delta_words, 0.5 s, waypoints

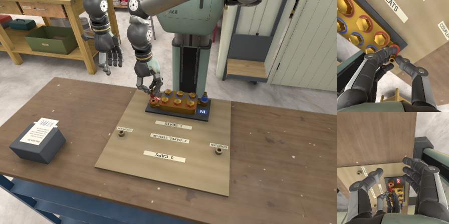R -241 438 697, 0 100 0, 24 0 97, 45, tips 0 -32 145, 23 30 147, 0 31 147, -23 30 147. L -77 501 626, 9 99 5, -90 10 -42, 10, tips 0 14 145, 23 1 146, 0 -14 147, -23 -4 146. Base. Camera 618, -1 71 70, 100 2 0

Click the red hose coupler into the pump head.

R right 2 open 1t500500500i500500500m500500500r500500500 L right 2 close 10t500494498i500501499m500508497r500501500
